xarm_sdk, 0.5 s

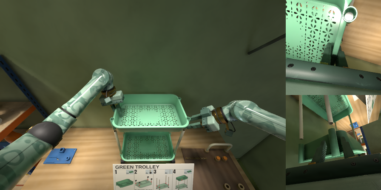R 438 -231 1249, 28 66 -70, -92 39 0, 38. L 510 135 1245, -12 -22 -97, -2 98 -22, 12. Base. Head 0 38. Camera 99 0 1688, 79 0 -61, 0 -100 0
right.set_servo_cartesian([437.9, -230.9, 1249.0, 179.7, 45.4, -113.3])
right.set_gripper_position(292)
left.set_servo_cartesian([510.4, 135.3, 1244.8, -167.2, -6.9, 179.4])
left.set_gripper_position(93)
base.move(0.0, 0.0, 0.0)
head.move(0.1, 37.8)

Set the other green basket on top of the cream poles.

right.set_servo_cartesian([440.2, -224.9, 1242.9, 179.9, 45.4, -113.3])
left.set_servo_cartesian([510.6, 135.1, 1245.6, -166.5, -6.9, 179.3])
left.set_gripper_position(3)
base.move(-0.1, 0.0, 0.0)
